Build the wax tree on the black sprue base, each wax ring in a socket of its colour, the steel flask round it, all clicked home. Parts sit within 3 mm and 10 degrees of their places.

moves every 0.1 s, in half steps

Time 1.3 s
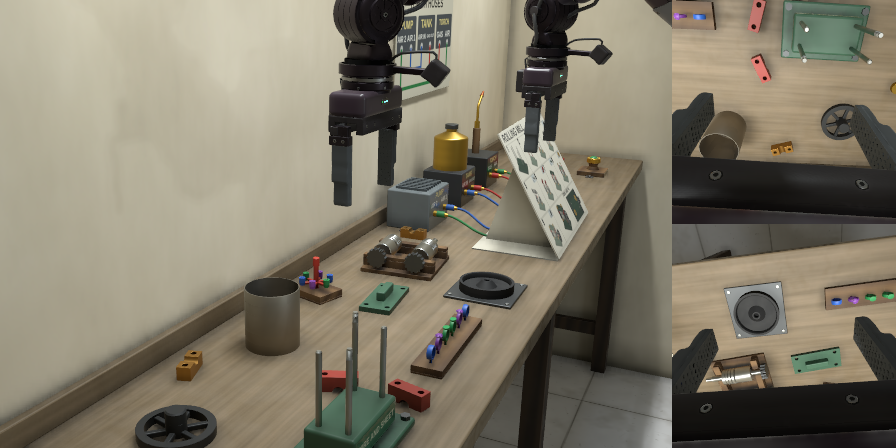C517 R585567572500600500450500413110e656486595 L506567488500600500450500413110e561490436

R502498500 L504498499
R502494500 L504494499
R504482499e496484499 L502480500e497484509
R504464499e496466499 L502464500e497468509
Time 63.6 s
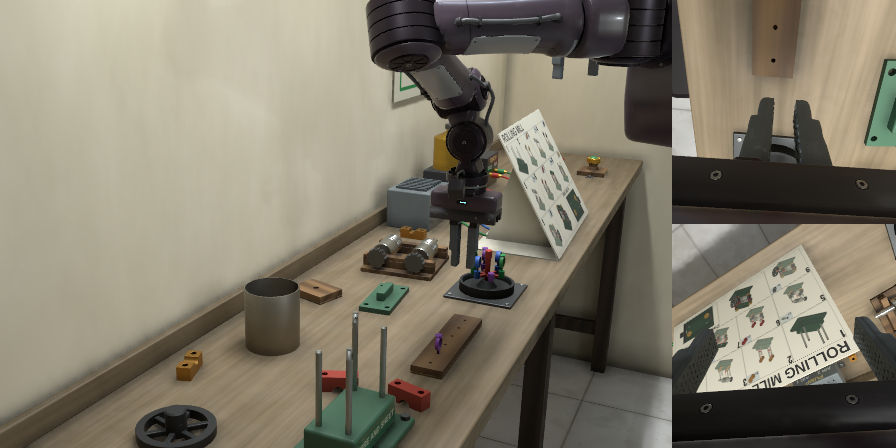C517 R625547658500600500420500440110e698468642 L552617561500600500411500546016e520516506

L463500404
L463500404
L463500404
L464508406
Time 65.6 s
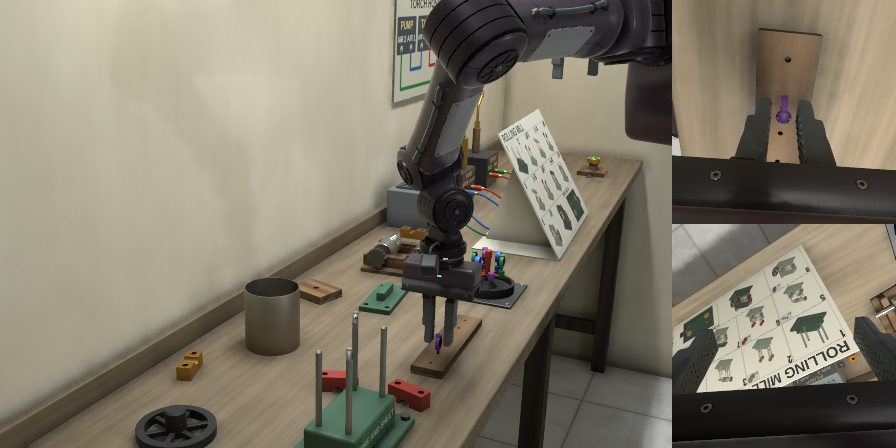C517 R625547658500600500420500440110e698468642 L538636527500600500411500545020e535517470

hold
hold
L502498500500500502480
hold
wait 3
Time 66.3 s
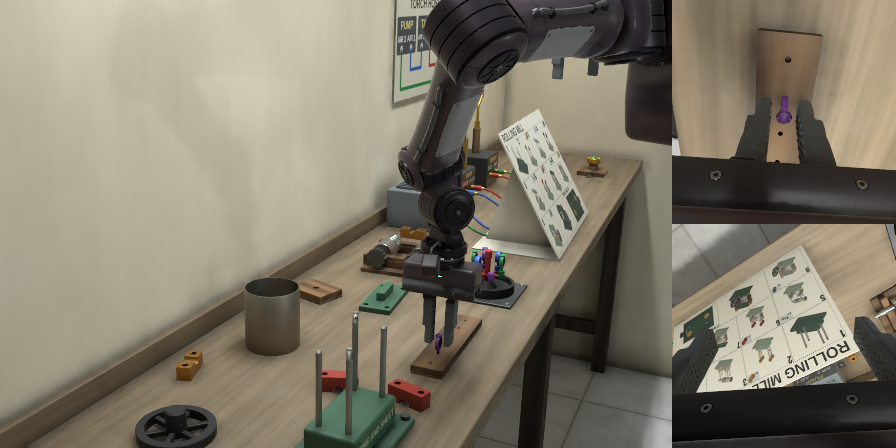C517 R625547658500600500420500440110e698468642 L538636527500600500411500545020e535517470

hold
hold
hold
hold
hold
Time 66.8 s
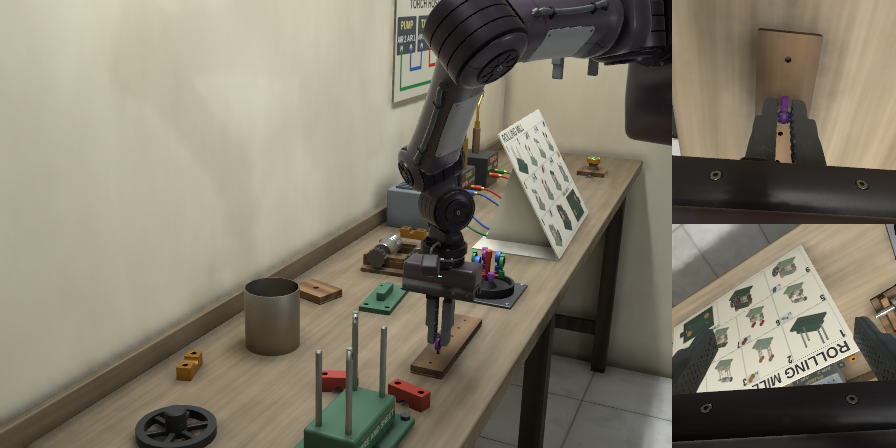C517 R625547658500600500420500440110e698468642 L538636527500600500411500545010e535517470

L502492500
L502478500
L504456501
L505428507
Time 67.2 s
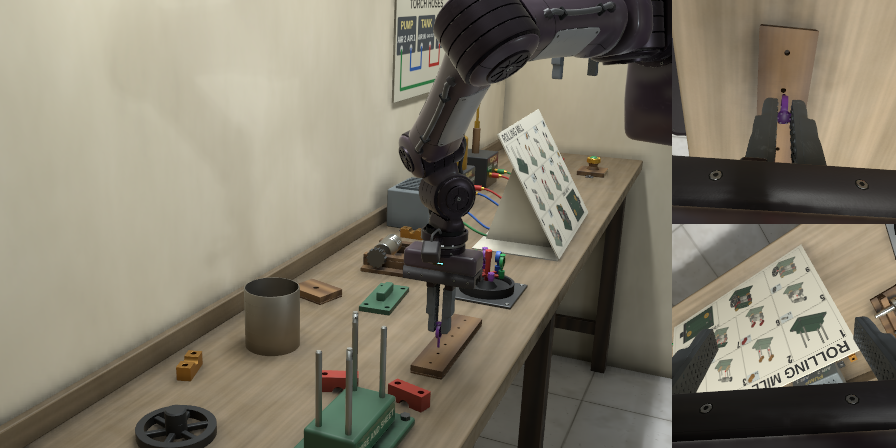C517 R625547658500600500420500440110e698468642 L539629527500600500411500545010e538516467

L513416520
L524418541
L536436563500502498500
L545462582
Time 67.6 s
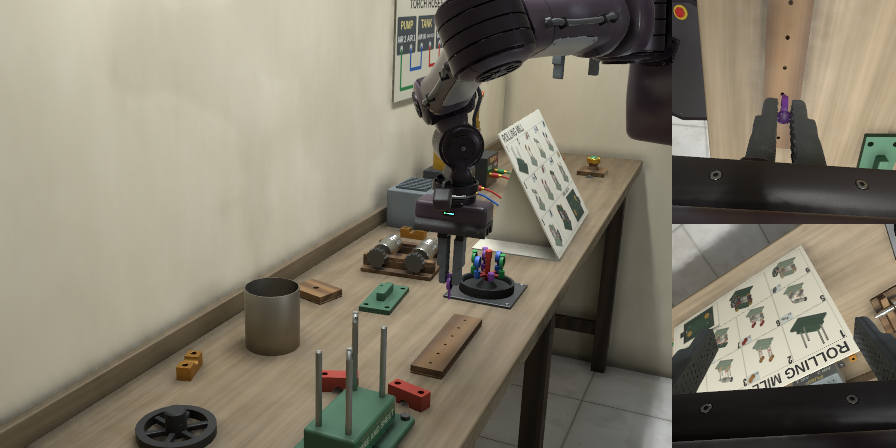C517 R625547658500600500420500440110e698468642 L544613538500600501411500545010e537515468

L549482594
L551492595
L553498593
L554500593
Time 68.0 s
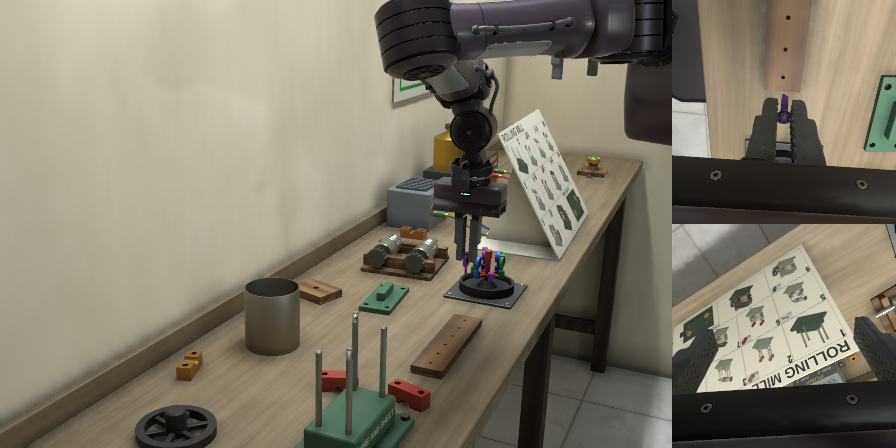C517 R625547658500600500420500440110e698468642 L555612559500600500411500546010e522518494

L553498593e475504641
L553498593e489494641
L553500593e503486639
L553502593e516484633
